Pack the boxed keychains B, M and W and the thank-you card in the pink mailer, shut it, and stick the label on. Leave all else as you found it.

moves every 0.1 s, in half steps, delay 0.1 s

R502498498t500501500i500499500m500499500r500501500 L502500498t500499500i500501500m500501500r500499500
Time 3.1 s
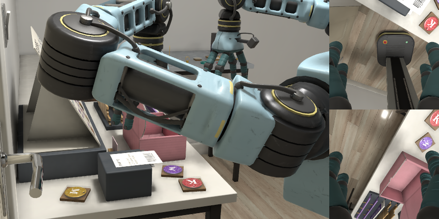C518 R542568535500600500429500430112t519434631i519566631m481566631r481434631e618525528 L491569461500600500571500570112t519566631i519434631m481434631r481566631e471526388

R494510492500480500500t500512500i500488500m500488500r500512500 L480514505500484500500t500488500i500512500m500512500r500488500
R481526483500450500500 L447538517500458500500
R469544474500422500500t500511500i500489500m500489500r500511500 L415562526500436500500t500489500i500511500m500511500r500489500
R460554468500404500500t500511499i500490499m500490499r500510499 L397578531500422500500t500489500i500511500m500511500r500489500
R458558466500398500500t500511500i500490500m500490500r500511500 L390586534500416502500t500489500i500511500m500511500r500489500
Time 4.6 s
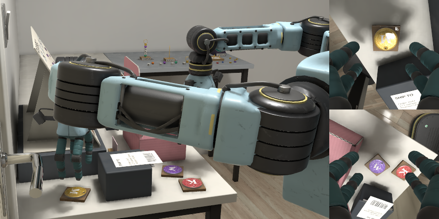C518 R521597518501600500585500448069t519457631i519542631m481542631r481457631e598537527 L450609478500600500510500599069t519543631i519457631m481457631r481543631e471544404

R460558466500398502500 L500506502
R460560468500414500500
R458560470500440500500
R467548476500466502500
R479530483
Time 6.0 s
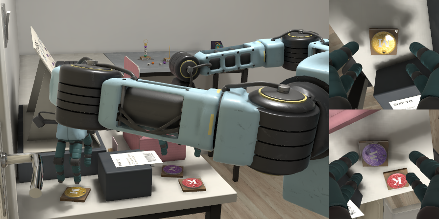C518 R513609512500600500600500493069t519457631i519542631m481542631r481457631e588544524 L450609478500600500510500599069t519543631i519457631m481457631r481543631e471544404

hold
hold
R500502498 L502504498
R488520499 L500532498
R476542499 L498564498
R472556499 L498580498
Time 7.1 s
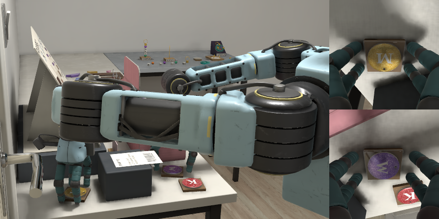C518 R508622512500600500600500493069t519457631i519542631m481542631r481457631e583551520 L449623478500600500510500599058t519537631i519463631m481463631r481537631e472550406

Lt500495500i500505500m500505500r500495500
Rt500506500i500494500m500494500r500506500 Lt500498500i500503500m500503500r500497500
Rt500512500i500488500m500488500r500512500 Lt500495499i500508499m500508499r500492499
Rt500501500i500499500m500499500r500502500 Lt500492499i500513498m500513498r500487498
Rt500504499i500493499m500493499r500508499 Lt500491499i500515498m500515498r500486498
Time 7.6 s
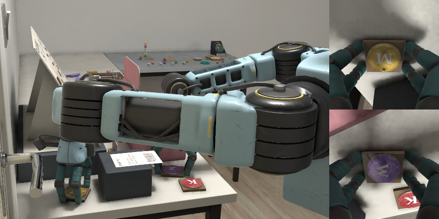C518 R508623512500600500600500493056t519464631i519536631m481536631r481463631e583551520 L449623478500600500510500599054t519535631i519465631m481465631r481535631e472550406

Rt500507499i500488498m500489498r500512498 Lm500514498
Rt500510499i500485498m500485498r500515498 Li500514498
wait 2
L502470500
R502494500 L504440494500496500500
R502474500e498500500 L517412473500476500500e486450465
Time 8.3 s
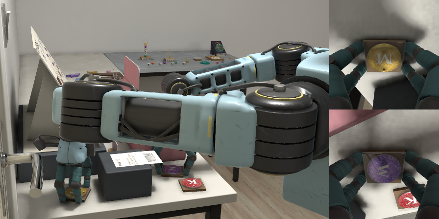C518 R508623512500600500600500493053t519465631i519535631m481535631r481465631e583551520 L449620478500600500510500600053t519535631i519465631m481465631r481535631e472549406

R506448498500502500500e504470506 L531400448500450500500
R523428487500516500500 L552398427500428500500
R547420476500534500500 L572402414500414498500
R570418462500552500500 L594412413500408498500
R586418451500564500500 L612422418498406498500
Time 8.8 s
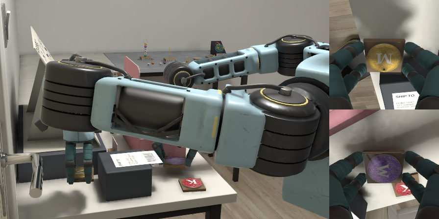C518 R511613510500600500599500483053t519465631i519535631m481535631r481465631e588544523 L457603467500600501473499596053t519535631i519465631m481465631r481535631e468539389

R595418447500572500500 L624432423498410498500e500462430
R599418443498574498500 L630440427498418498500
R599420441498566498500 L632446427498440498500
R599420441498552498500 L634450427
R601420441 L636452429
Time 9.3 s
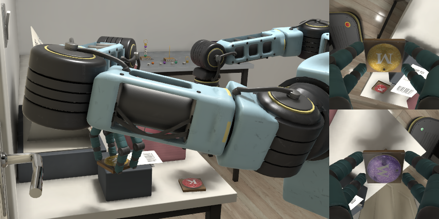C518 R529597500499600500581501442053t519465631i519535631m481535631r481465631e602535528 L481591453499600501428499570053t519535631i519465631m481465631r481535631e469532376

R599418441500518498500 L636452429
R601420441 L636454429e509470487
R595424443 L631456431e510466495
R572444456 L597468449
hold
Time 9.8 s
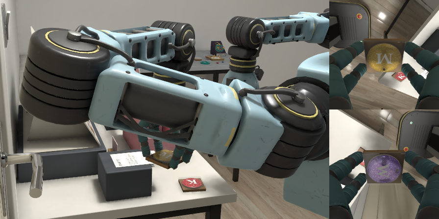C518 R548582489499600501575502433053t519465631i519535631m481535631r481465631e614529529 L506582441499600501425499567053t519535631i519465631m481465631r481535631e470527373

hold
hold
R502498498
hold
hold
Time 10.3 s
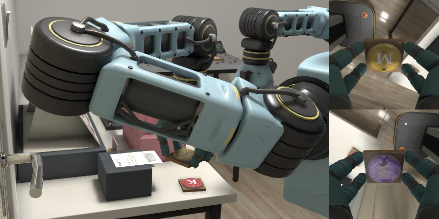C518 R551579488500600500575500433053t519465631i519535631m481535631r481465631e615528529 L511580438500600500426500567053t519535631i519465631m481465631r481535631e470526374

hold
B500498501
B501494506
B503487513
B505480520
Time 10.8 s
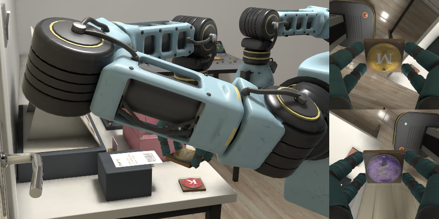C518 R551579488500600501576500435053t519465631i519535631m481535631r481465631e615528531 L512580438500600500424500565053t519535631i519465631m481465631r481535631e472526374

B506473526
B507466532
B509460538
B511454543
B513449548
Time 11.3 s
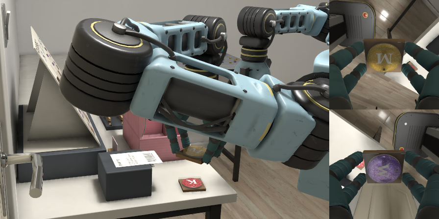C518 R551579499500600501583500445053t519465631i519535631m481535631r481465631e609528550 L519580445500600500417500556053t519535631i519465631m481465631r481535631e487526376

B514445553
B515441558
B516437561
B517433564
B518431566
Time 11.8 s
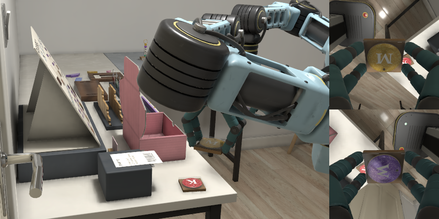C518 R549579516500600501592500461053t519465631i519535631m481535631r481465631e594528579 L527580457500600500408500539053t519535631i519465631m481465631r481535631e512526384

B519429568
B519428569
B519428570
B519428569
B519429568
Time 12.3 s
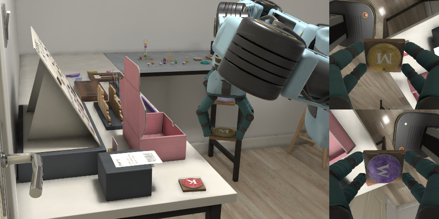C518 R541579537500600500599500486053t519465631i519535631m481535631r481465631e569528610 L535580474500600500401500515053t519535631i519465631m481465631r481535631e539526400

B518431567
B517434565
B516436562
B515439558
B514444554
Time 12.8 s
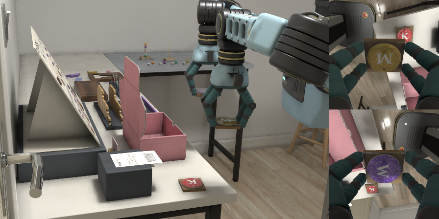C518 R529579555500600500600500509053t519465631i519535631m481535631r481465631e539528631 L538580492500600500400500491053t519535631i519465631m481465631r481535631e559526420

B513449549
B512454544
B510459539
B508465533
B506472527
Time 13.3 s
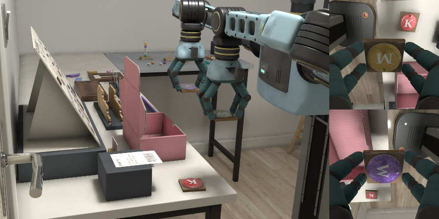C518 R518579565500600500597500526053t519465631i519535631m481535631r481465631e517528642 L537580505500600500403500474053t519535631i519465631m481465631r481535631e569526436

B504479521
B503486514
B502492507
L504500498 B502494501
B507486498
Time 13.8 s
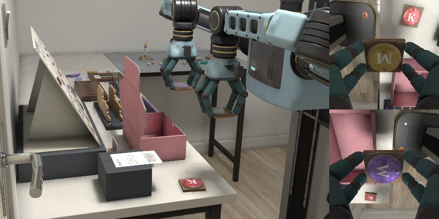C518 R514579568500600500595500531053t519465631i519535631m481535631r481465631e510528644 L536580509500600500405500469053t519535631i519465631m481465631r481535631e572526441

B514473496
B520459495
R493502514498500498500 B524451494
B526447493
B525448493
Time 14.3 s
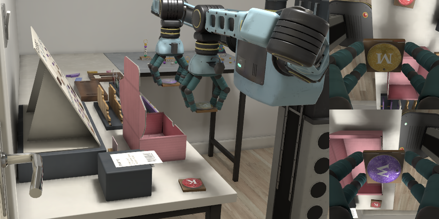C518 R500579585500600500596500530053t519465631i519535631m481535631r481465631e497529664 L522580525500600500404500471053t519535631i519465631m481465631r481535631e554526460

B522454494
R506498496 B518464495
B512476497
B505489498
hold
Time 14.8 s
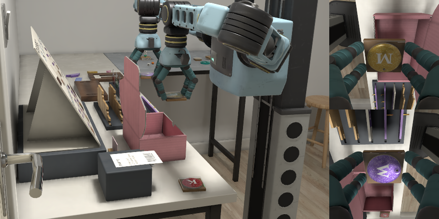C518 R486579604500600500596500528053t519465631i519535631m481535631r481465631e486528680 L507580544500600500404500472053t519535631i519465631m481465631r481535631e541526474

hold
hold
hold
hold
hold
